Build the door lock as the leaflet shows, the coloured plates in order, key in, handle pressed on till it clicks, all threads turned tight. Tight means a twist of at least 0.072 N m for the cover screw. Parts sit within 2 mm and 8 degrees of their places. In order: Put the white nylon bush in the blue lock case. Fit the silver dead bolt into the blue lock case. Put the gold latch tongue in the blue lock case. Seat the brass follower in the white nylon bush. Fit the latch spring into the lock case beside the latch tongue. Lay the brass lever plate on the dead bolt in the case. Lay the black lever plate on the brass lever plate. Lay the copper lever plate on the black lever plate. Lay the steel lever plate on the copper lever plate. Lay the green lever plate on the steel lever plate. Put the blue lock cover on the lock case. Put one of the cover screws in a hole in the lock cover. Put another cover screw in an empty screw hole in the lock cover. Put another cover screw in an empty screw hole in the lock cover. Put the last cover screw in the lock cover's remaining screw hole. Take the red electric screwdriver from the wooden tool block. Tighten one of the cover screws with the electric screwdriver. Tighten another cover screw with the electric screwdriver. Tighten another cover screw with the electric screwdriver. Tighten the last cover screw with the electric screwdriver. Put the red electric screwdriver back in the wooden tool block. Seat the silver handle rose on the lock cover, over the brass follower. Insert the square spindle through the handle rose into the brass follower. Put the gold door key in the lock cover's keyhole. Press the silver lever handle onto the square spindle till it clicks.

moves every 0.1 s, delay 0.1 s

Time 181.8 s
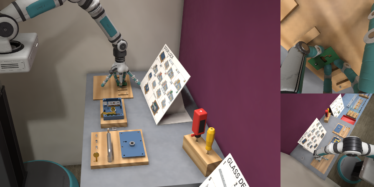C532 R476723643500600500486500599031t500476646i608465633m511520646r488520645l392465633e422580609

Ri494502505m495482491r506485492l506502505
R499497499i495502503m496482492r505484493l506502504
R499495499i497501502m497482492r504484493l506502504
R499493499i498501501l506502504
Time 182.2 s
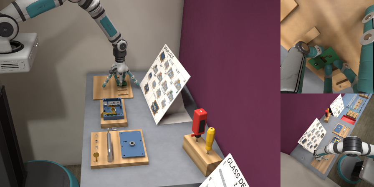C532 R476723643500600500486500599031t500476646i600467639m511520646r489520645l399467639e422580609

R500490499i495502503m497481491l507502504
R500482497
R499472492i495502503r502483492l504501502
R497470478i496501502l504501502
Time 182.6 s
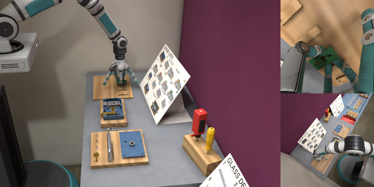C532 R476717643500600500486500599031t500476646i596469642m512519646r489520645l406469643e421577608

R496477459
R495487446i497501502m497482492r502484493l504501502
R496494441i497501501m498482492
R495498441
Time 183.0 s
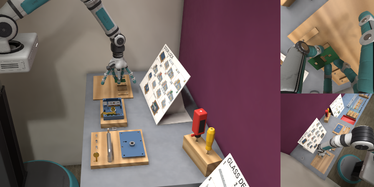C532 R474709625500600501486499599030t500475646i593470644m512519646r488519645l410470645e419565600

R495499442t500522488m498481492r501483493
R494499442500501500500i499500501
R495499441
R495500444
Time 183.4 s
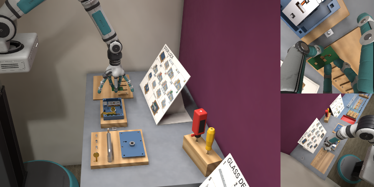C532 R471709601500600501487499599031t500475646i590471645m512519646r488519645l411471645e421560587

R495501449i499500500m499482492r500484493
R496505459
R497509470
R498510482t500523487m500482492r500484493
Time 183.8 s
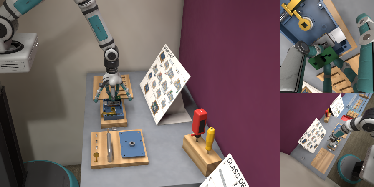C532 R469711581500600501487499599031t500475647i589471645m512518646r487519645l411471645e422558575

hold
R499500498
R499498500499500500500m501482493r499484494
hold
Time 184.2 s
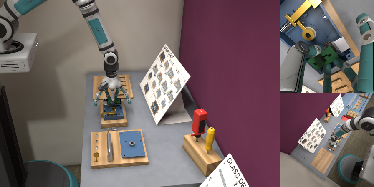C532 R469713578500600501487499599031t500475647i589471645m512518646r487519645l411471645e423559573

hold
hold
R499500499
R499500499498501500500r498484494
R499501499
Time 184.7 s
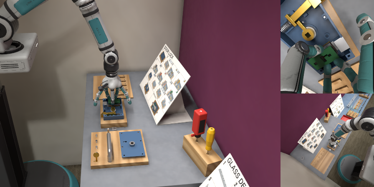C532 R469713578500600500487500599031t500475647i589471645m513518646r487519645l411471645e423559573

R499503500
R499503499m502481493r498484494
hold
hold
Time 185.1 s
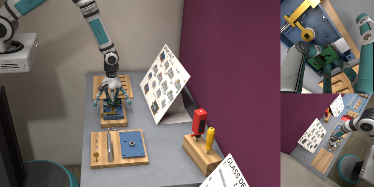C532 R469714578500600498488502599031t500475647i589471645m513518646r487519645l411471645e424560574

hold
Rt500521489m500484493r498486495
Rt500509496m500494498r500495498
Rt500499500m501500500r499500500
hold
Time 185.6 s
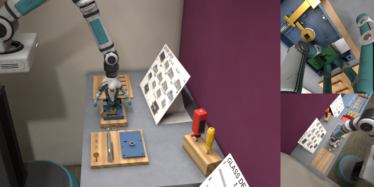C532 R469714578500600498488502599032t500474647i589471645m513519647r487519645l411471645e424560574

Rm501501500r499500500
Rt500500499m501501500r499501500
Rt500499500m502502500r498502500
Rt500498500m503502500r498502500
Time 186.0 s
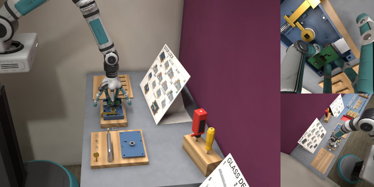C532 R469714578500600498488502599036t500472647i589471645m514520647r486521646l411471645e424560574

Rt500499500m502501500
Ri507498497m502502500l493498496
hold
R499493500t500501500l494498497
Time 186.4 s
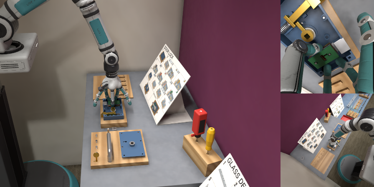C532 R469714578500600498488502599040t500471647i593470644m517522647r485522646l408470644e424560574

R499484500
R499481499i506498496m500501500l494498496
R499483499i509497493r499501501l489497493
R500489499i513496490l488496491
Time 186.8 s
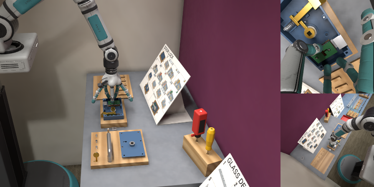C532 R469709578500600498488502599040t500471647i598468641m517523647r484522646l401468640e421557573

Ri511496491l490497492
Ri508497494
Ri505499496r499500500l495498495
Rl496499497
Rt500493502i501500499m503505502r496505502
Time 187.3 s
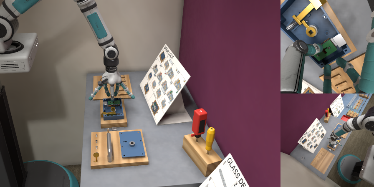C532 R469707578499600498488502599041t500471647i612463630m517523647r484523647l393465634e420555573

Rt500476505m514520505r486520505l496499497
Rt500457504m525535504r475535504l497499497
Rt500449498m528538499r472538499
Rt500465495m523531495r477532495l498499498
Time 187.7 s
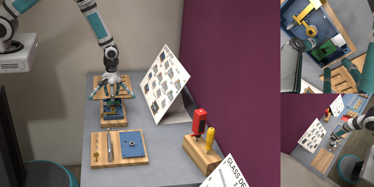C532 R469707578500600498488502599086t500448652i613464629m530541652r471541652l389464631e420555573

Rt500479495m514519495l497499497
Rt500491497
hold
R500499498500501500500t500502499m500500499r500500499l499500499
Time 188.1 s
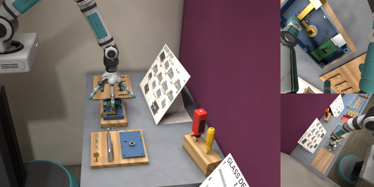C532 R469707578500600498488502599158t500409647i613464629m552572647r448572647l388464630e420555573

R504499487500506500500t500507500m497497499r502497499
R510499472500512499500t500510500m495494499r504494499
R516499458500520499500t500510500m495492500r505493500
R519499450500526499500t500510500m494492500r506492500
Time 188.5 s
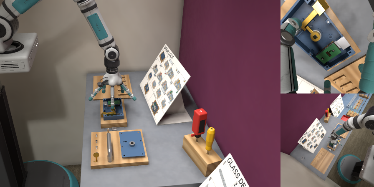C532 R471707573500600498497502600153t500416647i613464629m550569647r450569647l389464631e421556570

R521500446500531500500t500508500m494492500r506492500
R521500446500533499500t500506500m494491500r506491500
R521499446500535499500t500505500m497496500r503496500
R521499447500536499500m500499500r500499500
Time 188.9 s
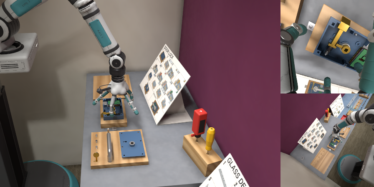C532 R480707551500600499539501592129t500427647i613464629m542559647r458559647l389464631e423559557

R521499447500536499500t500501501i499500501m496495501r504495501l499499499
R521500447500535499500t500496500i501500500m499499500r500499500l498499498
R520500447500534499500t500499500m499499500r501499500
R520501447500532500500t500502500
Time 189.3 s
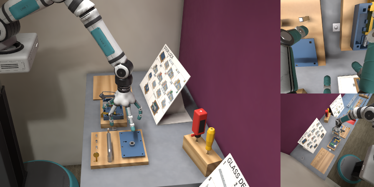C532 R489707528500600499581500559122t500429647i613463629m540555647r460555647l389464631e425566545

R519503451500528500500t500514500i498500502m494491500r507491500l501500501
R517507457500523499500t500502500i500500499m500500499r500500499l499500499
R512512470500515499500t500500499i501499499m501501500r499501500
R506517483500508500500m503504500r497504500
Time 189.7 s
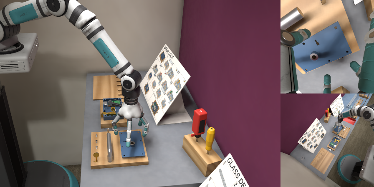C532 R496709507500600500598500521111t500436647i611464631m537551647r463551647l388464630e427576534

R502513493499504500500
R500505498
Rl498499498
hold
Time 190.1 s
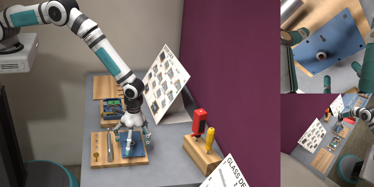C532 R498714502500600500599500513119t500432646i613463629m540554647r460555647l389464631e429583532

hold
hold
R499499501
R499499502
hold
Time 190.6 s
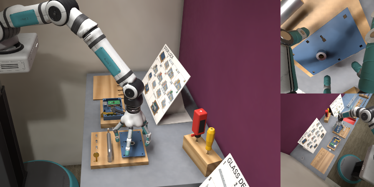C532 R498714502500600500599500513119t500433646i613463629m540555647r460555647l387463629e429583532

hold
hold
R499506500
R499513500
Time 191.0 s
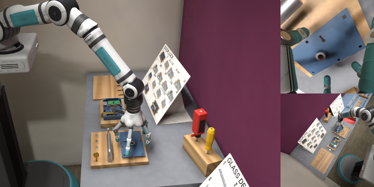C532 R498714502500600500599500513119t500433646i613463629m540555647r460555647l387463629e429583532

R499514500
R500510500500500499500
R498505500
hold
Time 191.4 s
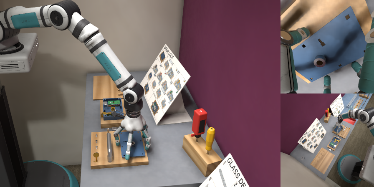C532 R498720502500600500599500513119t500433646i613463629m540555647r460555647l387463629e430587531

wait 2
Rt500502501m499499500r501499500
Rt500506501m497496500r503496500
Rt500509500m495493500r505494500
Rt500510500m494492500r506492500
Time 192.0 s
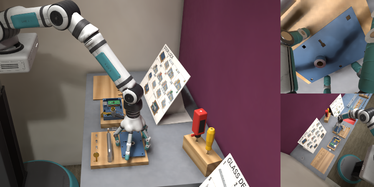C532 R498720502500600500599500513116t500435647i613463629m539553647r461553647l387463629e430587531

Rt500497500m497496500r503496500
Rt500508500i498501501m495492500r504493500l502501502
Rt500521497i496502504m490484498r510484498l504502504
Rt500531494i494502505m486478496r514478496l507502506
Ri494502505l507502506
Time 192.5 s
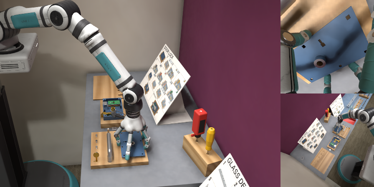C532 R498720502500600500599500513104t500438647i611464631m534549647r466549647l389464631e430587531

Rt500534493i494502505m487474495r513475495l506502505
Rt500533492i494502505m490474495r510474495l506502505
R499496500i494502504m491474495r509474495l506502504
R499493500t500533493i494502504m492473495r508474495
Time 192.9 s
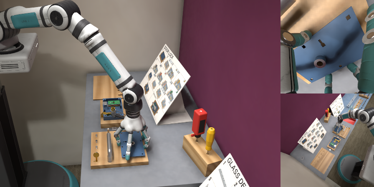C532 R498720502500600500599500513101t500439647i603466637m531549647r470549647l397466638e430587531

R500487500i495502504r507473495l503501502
R499482502i494502504m493472495l505502503
R497475506i496501503m494472495r506472495
R494472513t500533493i499500500
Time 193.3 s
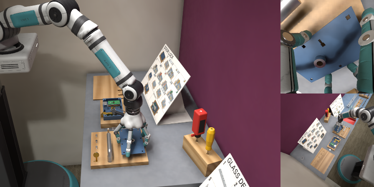C532 R498715502500600500599500513101t500439647i596469642m531548647r469548647l403469641e429584532

R488477527r505472495l503501502
R482485541i503499498m495472495l503501501
R479492548
R479496548m497472495r504473495
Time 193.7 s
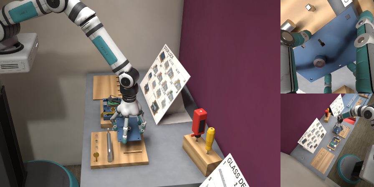C532 R493707515501600500599499513101t500438646i595469643m531547647r468547647l407470644e426572538

R478498548l503501501
R479498548
R479498548m497472495r502473495
R479498548
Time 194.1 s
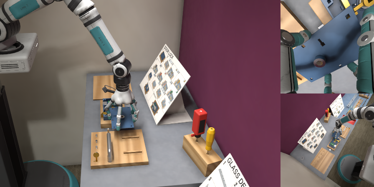C532 R485707536501600499599499513101t500438646i599468640m532547647r468547647l408471644e425564548

R478499547
R479499546m498473495r501473495
R481500542
R484501536m499472495r500473495
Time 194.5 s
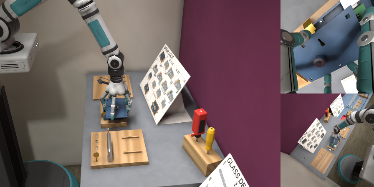C532 R477707556501600499599499513101t500437646i599468640m533547647r468547647l408471644e423558559

R488506526
R492509517
R495506507m500473495r499473495
R498501502
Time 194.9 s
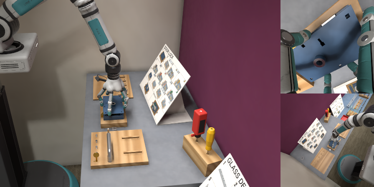C532 R473711567500600499599500513102t500437646i599468640m533546647r468547647l408471644e423558566

Rm501473495r498472495
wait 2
Rm502473495r497473495
R499498498
hold
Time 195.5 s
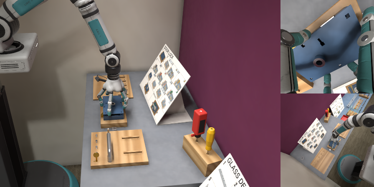C532 R473711567500600500599500513102t500437646i599468640m533546647r467546647l408470644e423559566

R499498498
hold
Rm503473494r496473494
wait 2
R500499500500500499500
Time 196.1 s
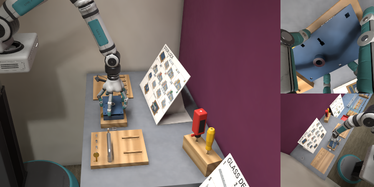C532 R473711566500600500599500513102t500436646i599468640m534545646r466545646l409471644e423559566

R500501500
R499503500
R499504499
R499503499
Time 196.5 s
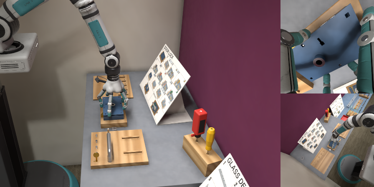C532 R473712567501600500599499513103t500436646i599468640m534545646r465545646l409471644e424559566

R499502499
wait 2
R499501500t500529496m500479497r500479497
Rt500511500m499493500r501493500l501500500
Rt500499500m501500500r499500500l501500500
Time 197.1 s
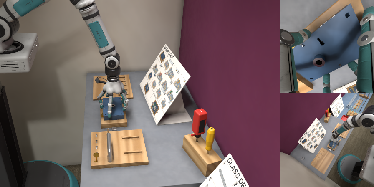C532 R473714566501600500599499513103t500436646i599468640m535545646r465545646l408471644e425561566

Rm501500500r499500500l501500500
Rm501500500r499500500l500500501
R498500499t500501500m501500500r499500500
Rt500498500m502502500r498502500
Rt500495500i504499497m506506500r494507500l495499497
Rt500495500i508497493m507509500r494509500l489496493
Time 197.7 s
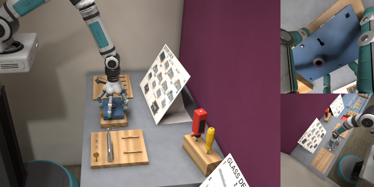C532 R473714566501600500599499513108t500433646i599468640m535548646r464548647l407470644e425561566

Rt500498500m504507500r496506500l485495490
Rt500502500i506498495m501503500r500502500l488496491
Rt500503500i510497492m499500500l491497492
R500498499t500503500i511497491l494498495
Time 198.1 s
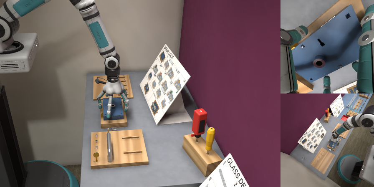C532 R473714566501600500599499513123t500429646i603466638m541555647r459555647l394466635e425561566

R500493499
R499486500i504499496l498499498
R499484500
R500486500i501500499
